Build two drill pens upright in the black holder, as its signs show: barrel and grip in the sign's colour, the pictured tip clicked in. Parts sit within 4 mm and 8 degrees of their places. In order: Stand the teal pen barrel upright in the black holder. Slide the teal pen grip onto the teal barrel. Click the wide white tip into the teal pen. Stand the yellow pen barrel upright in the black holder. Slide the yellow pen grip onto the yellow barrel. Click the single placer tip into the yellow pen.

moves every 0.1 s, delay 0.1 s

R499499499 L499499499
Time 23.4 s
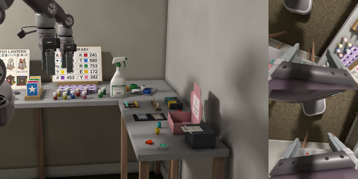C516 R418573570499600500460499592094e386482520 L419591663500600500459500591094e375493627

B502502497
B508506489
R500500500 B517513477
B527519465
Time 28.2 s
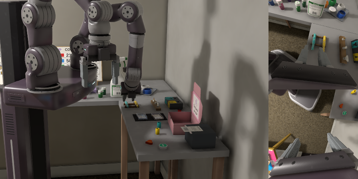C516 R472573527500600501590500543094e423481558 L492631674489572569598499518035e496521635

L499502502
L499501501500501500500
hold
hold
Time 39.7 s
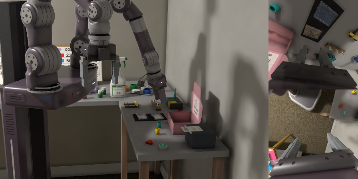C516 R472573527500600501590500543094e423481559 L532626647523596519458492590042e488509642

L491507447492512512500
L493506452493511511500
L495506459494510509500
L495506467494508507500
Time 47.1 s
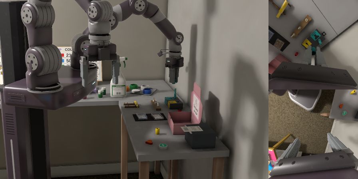C516 R473573527500600501590500543094e423481559 L553613699500600499572500569016e501515678

L505504511501505499500
L502505506
L500504502500502500500
L499502499
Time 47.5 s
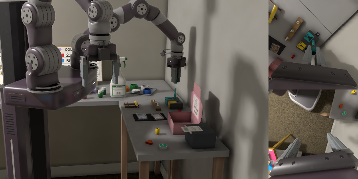C516 R472573527500600501590500543094e423481559 L555615705501600500577499564016e502519681

hold
hold
hold
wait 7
L499503499
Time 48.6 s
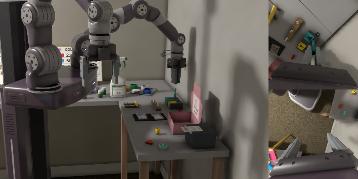C516 R472573527500600501590500543094e423481559 L555616705500600500578500563016e503519681

L499507499
L500511500
L500512500
L499511500
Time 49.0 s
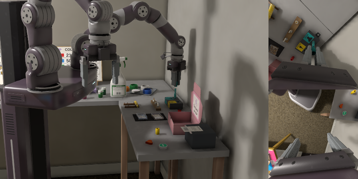C516 R472573527500600501590500543094e423481559 L556620705500600500578500563016e504521681

L499508500
L498510499
L498513499
L498517499
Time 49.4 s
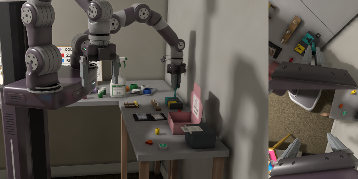C516 R472573527500600501590500543094e423481559 L556623705501600500578499563016e505524682

L498519499500500500500
L498518499
L497515499
L497510499
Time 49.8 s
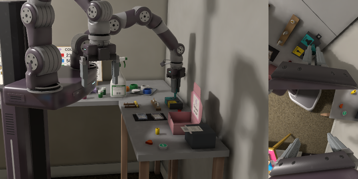C516 R472573527500600501590500543094e423481559 L556629705501600500578499563016e506527683

hold
L498507499
L498505499
L499502499
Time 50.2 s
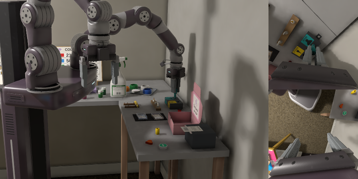C516 R472573527500600501590500543094e423481559 L555629705502600501578498563016e506527683

L499500499
hold
hold
hold
L499499500500500500521
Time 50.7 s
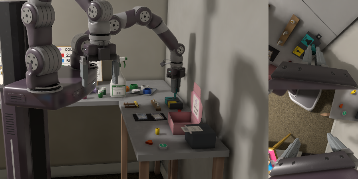C516 R472573527500600501590500543094e423481559 L556629705501600500578499563016e506527682

hold
hold
L499499499
L499496499
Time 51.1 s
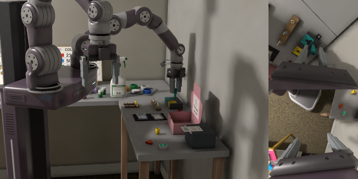C516 R473573527500600501590500543094e423481559 L556629705501600500578499563037e506527683

L499491499
L497482498500502500500
L495474496500505500500
L488473489500509500500
